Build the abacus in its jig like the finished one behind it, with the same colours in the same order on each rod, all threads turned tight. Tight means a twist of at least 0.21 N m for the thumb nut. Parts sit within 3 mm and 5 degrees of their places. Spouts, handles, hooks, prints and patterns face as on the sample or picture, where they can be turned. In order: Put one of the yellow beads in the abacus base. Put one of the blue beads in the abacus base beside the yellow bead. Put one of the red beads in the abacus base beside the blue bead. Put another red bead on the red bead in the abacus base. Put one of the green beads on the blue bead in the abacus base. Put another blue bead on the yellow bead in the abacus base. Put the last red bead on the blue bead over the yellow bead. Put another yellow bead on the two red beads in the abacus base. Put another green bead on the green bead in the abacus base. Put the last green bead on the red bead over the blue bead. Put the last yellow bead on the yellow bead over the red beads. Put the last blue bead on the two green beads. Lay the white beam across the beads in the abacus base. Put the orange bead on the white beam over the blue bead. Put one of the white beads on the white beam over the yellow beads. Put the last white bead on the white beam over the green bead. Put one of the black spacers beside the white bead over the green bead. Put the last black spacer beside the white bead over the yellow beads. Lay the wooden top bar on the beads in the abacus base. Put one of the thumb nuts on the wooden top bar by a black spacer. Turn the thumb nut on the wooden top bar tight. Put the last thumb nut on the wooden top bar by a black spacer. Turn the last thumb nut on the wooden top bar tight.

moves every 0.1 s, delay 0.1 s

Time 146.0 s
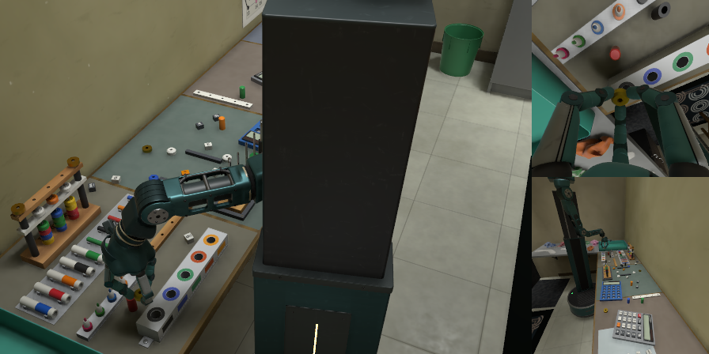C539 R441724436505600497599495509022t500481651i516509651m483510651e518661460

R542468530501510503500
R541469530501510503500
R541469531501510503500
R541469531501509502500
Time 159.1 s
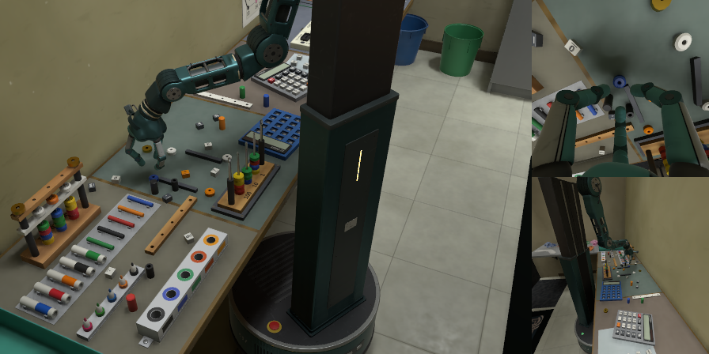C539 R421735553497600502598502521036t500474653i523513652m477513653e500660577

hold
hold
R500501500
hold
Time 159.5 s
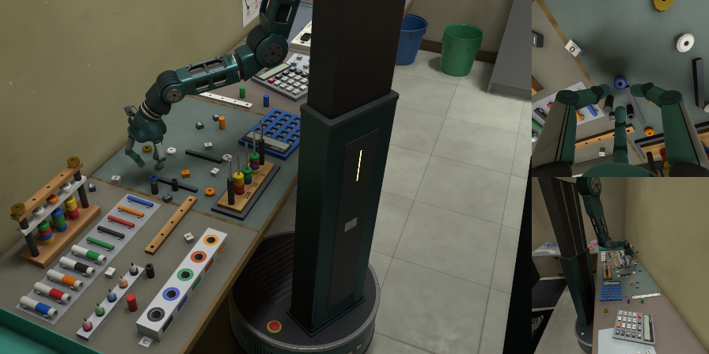C539 R421735553497600502598503521036t500474653i523513652m477513653e500660577

hold
R500510500499500501500
R500520501
R500525502499499501500
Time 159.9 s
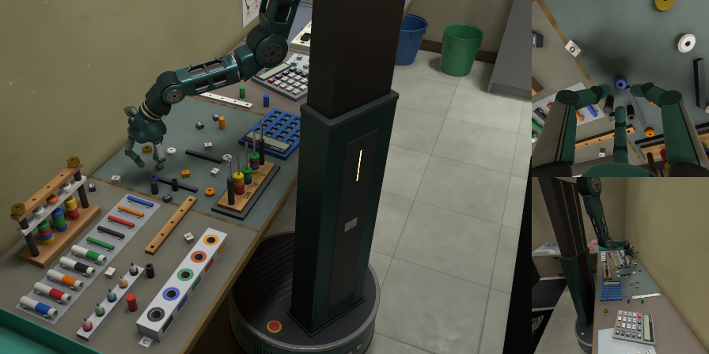C539 R421738553496600502598504521036t500474653i523513652m477513653e499660577

R499522501
R499520500499499500500
R499517500
R499510500
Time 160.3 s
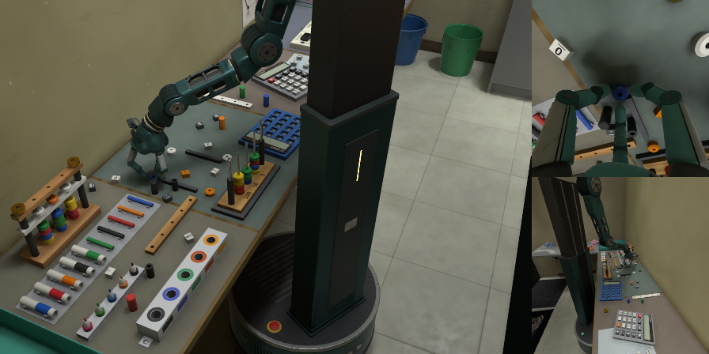C539 R421747553496600500597504523036t500474653i523513652m477513653e495658575

hold
R500500500
hold
Rt500503500i498499500m503498500
Rt500505500i496498500m505497500
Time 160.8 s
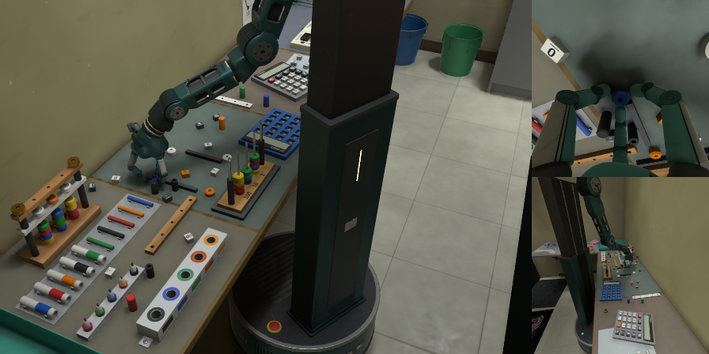C539 R421749553496600500597504523036t500474653i522513652m477513653e494658575

Rt500505500
Rt500505500i496497500m505497500
Rt500501499i499499499m502499499
Rt500506497i492496496m508495496
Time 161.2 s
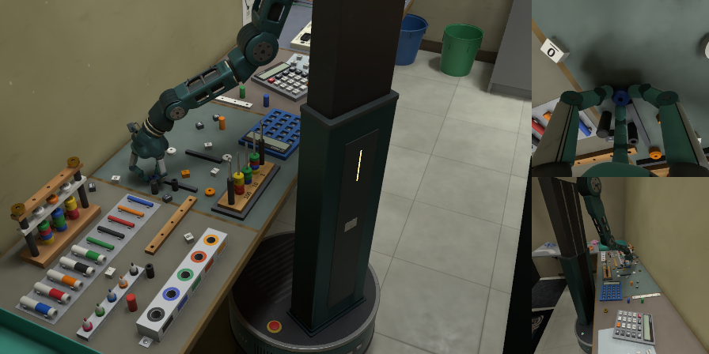C539 R421749553496600500597504523026t500479653i519511653m482511653e494658575

Rt500511495i486492493m514492492
Rt500514494i483490491m517490490
hold
hold
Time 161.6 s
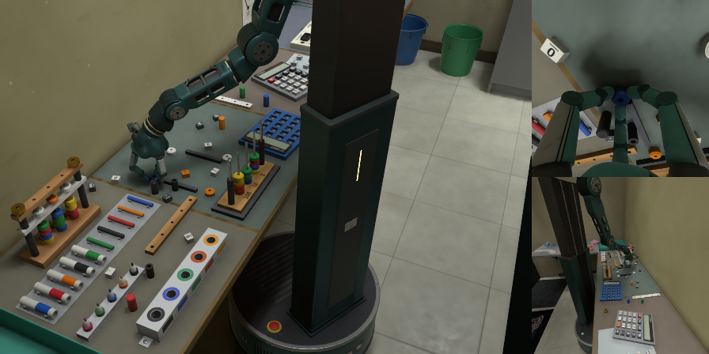C539 R421749553496600500597504523022t500481651i517510651m483510651e494658575

R500487500m516491492
R502472500
R512460498500501500500
R524456495500502500500
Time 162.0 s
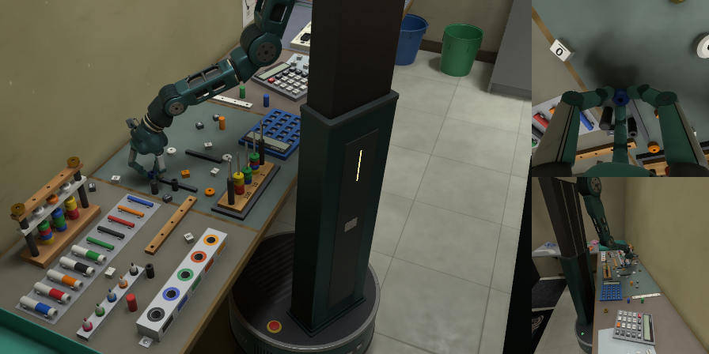C539 R421741553496600500597504523022t500481651i517510651m484510652e501660577

R537459494500499500500
R546466493500496499500
R552472493500493498500
R553474494500492498500
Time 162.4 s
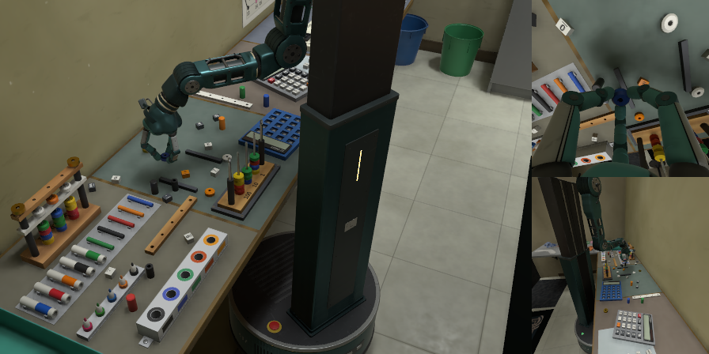C539 R437726551495600500597504525022t500481651i517510651m484509652e519663583

R554475494500491498500
R554476494500490498500
R554476494500489497500
R554476495500487497500
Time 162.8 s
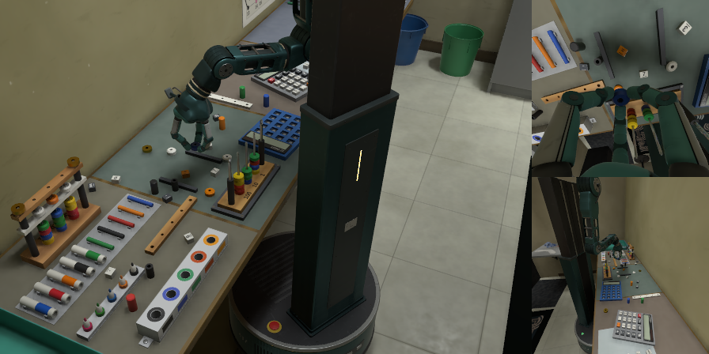C539 R459715549497600500593503537022t500481651i517510651m484509652e533661593

R554477495500486498500
R553480495500487498500
R545492495500489498500
R533503497500491499500
